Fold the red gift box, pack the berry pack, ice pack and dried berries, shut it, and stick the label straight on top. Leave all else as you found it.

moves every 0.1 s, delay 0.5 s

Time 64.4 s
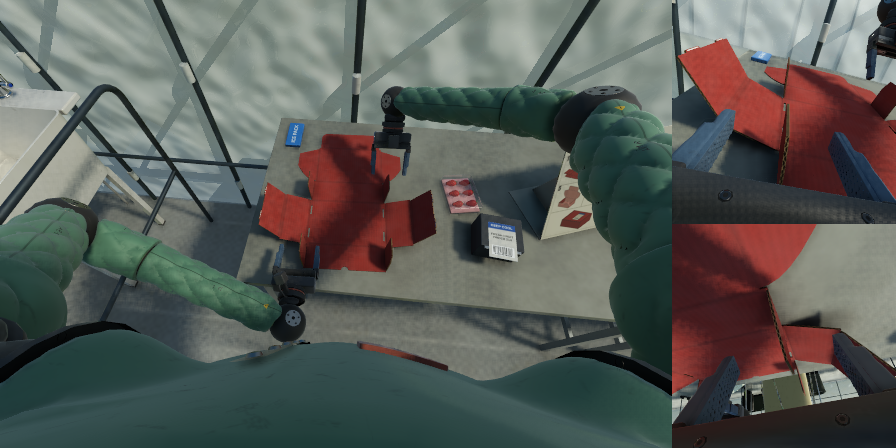C561 R542689402496577436600500494090e612588347 L473690338506514599600500494090e364626316 E503560

hold
R501499499500500501460 L501498498500500500460
R501499499500500501460 L501498499500500500460
R501499499500500500460 L501499499500500500460
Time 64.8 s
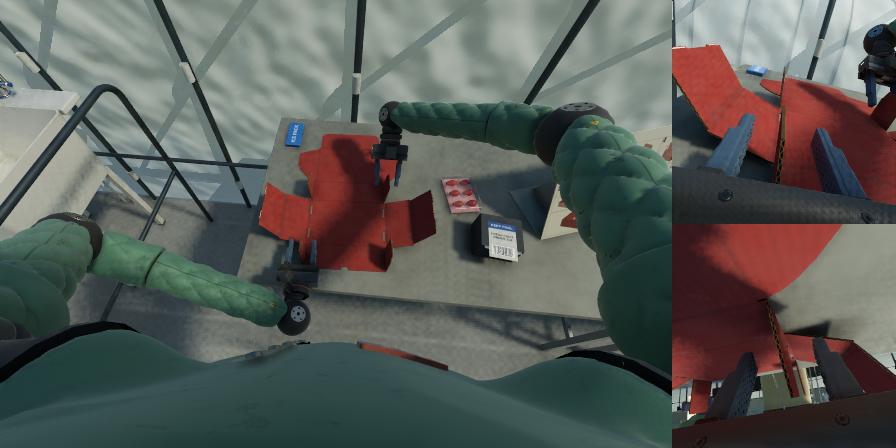C561 R541698397495568427600501494054e606596346 L475692344506502600600500494054e364632310 E503560

R501498499500500500476 L501499499500500500460
L501499499500500500471
hold
hold
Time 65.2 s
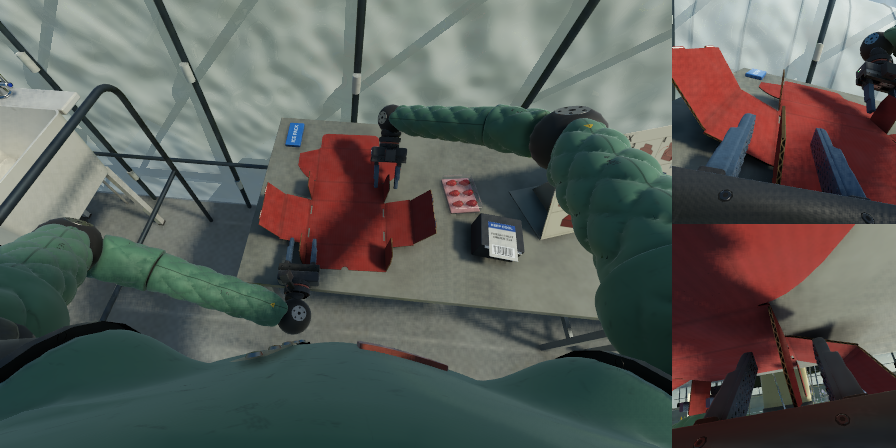C561 R541699396494567426600502494046e606597346 L476693345506500600600500494054e364633309 E503560

hold
hold
hold
L500498501497500501500
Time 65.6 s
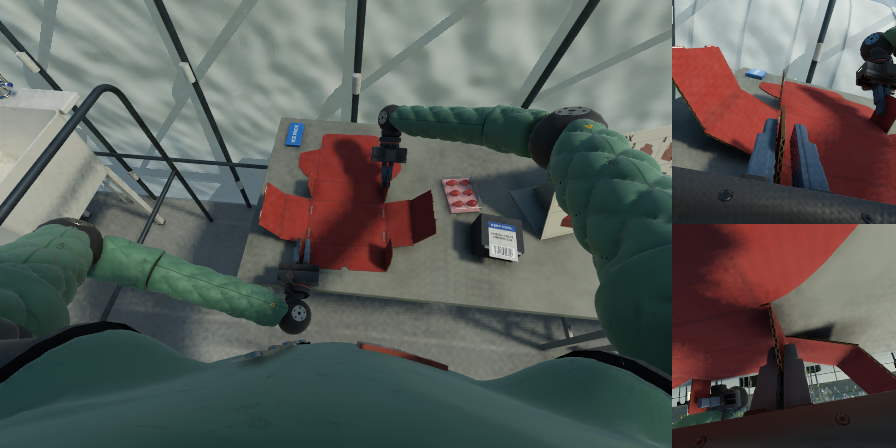C561 R541699396494567426600502494002e606597346 L476693345506500600600500494014e364633309 E503560

R501499499501500499500 L500498503493500501500
R501498498504500499500 L500497505488500501500
R502497497508499499500 L501498506484499502500
R502496496512499499500 L501498507482499502500
R502495494516499499500 L501499508481499502500e492483510
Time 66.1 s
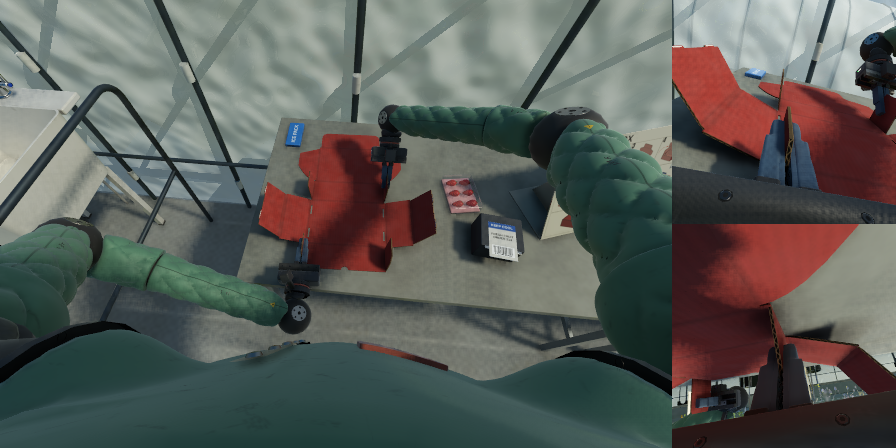C561 R541699396494567426600502494002e606597346 L476693345506500600600500494002e364633309 E503560

R502494493518500499500 L501499509480499502500e493481512
R501493492519499499500 L501500509479499502500e494482512
R500493492519499499500 L501501508480499502500e496484511
R500493492520499499500 L501502509480499502500e497484513
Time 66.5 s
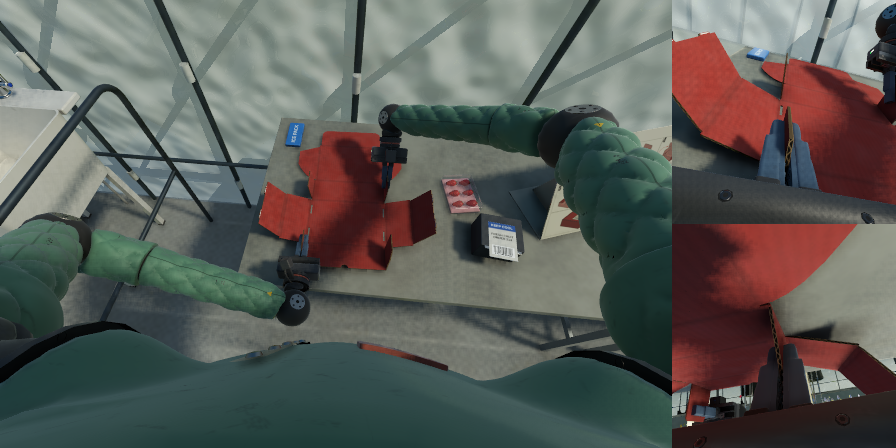C561 R541698396495572431600502494002e609596345 L476692348506519598600500494002e361629310 E503560

R501494491520499499500 L501502509480499502500e499484514
R500495491520499499500 L500503509480499501500e500484514
R500496491519499499500 L500504509481499502500
R500497490519499499500e512492494 L500504508481499502500
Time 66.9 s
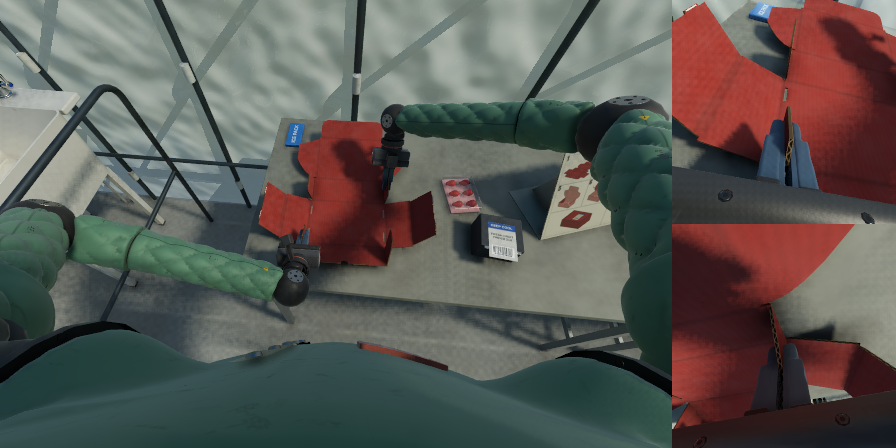C561 R540696393496587451600502494002e621589342 L476692352506546589600500493002e357622313 E503560

R500497490519499498500e510492495 L501505508481499502500
R500498490519499498500 L500506508481499502500
R500499490518498499500 L500506507481498502500
R500500489518498499500 L500507507481498502500
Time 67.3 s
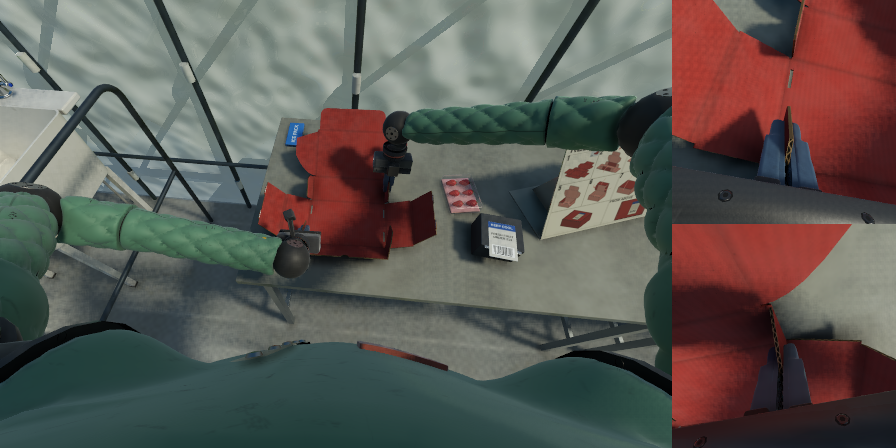C561 R540694390497598479600502494002e632582338 L476694356505569572600500493002e355615317 E503560

R500501489518499498500 L501507506481499502500
R500502489518499498500 L501508506481499502500
R500504489518499498500 L500508505483499502500
R500506489518499498500 L500508505484499502500
